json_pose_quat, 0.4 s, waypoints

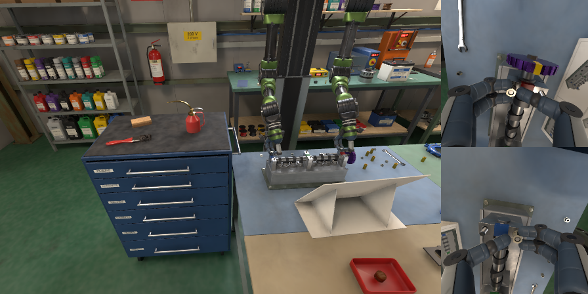R 492 -266 155, 0 0 -100, -97 -25 0, 10, tips 0 -14 129, 12 14 130, -12 13 130. L 492 103 155, -1 0 -100, 99 11 -1, 5, tips 0 11 128, 12 -12 130, -12 -10 130. Base. Camera 1371 -577 802, -83 4 -56, 6 100 -2
{"right": {"position": [0.492, -0.266, 0.155], "rotation": [0.003, 0.792, -0.611, 0.000], "gripper": 0.010, "thumb": [0.000, -0.014, 0.129], "index": [0.012, 0.014, 0.130], "middle": [-0.012, 0.013, 0.130]}, "left": {"position": [0.492, 0.103, 0.155], "rotation": [0.003, -0.667, -0.745, 0.004], "gripper": 0.005, "thumb": [0.000, 0.011, 0.128], "index": [0.012, -0.012, 0.130], "middle": [-0.012, -0.010, 0.130]}, "base": [0.000, 0.000, 0.000]}

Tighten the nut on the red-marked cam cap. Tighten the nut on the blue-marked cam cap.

{"right": {"position": [0.489, -0.265, 0.157], "rotation": [0.002, 0.984, -0.181, 0.002], "gripper": 0.017, "thumb": [0.000, -0.018, 0.130], "index": [0.012, 0.017, 0.131], "middle": [-0.012, 0.016, 0.131]}, "left": {"position": [0.490, 0.105, 0.156], "rotation": [0.001, -0.246, -0.969, 0.004], "gripper": 0.014, "thumb": [0.000, 0.015, 0.128], "index": [0.012, -0.018, 0.130], "middle": [-0.012, -0.014, 0.130]}}
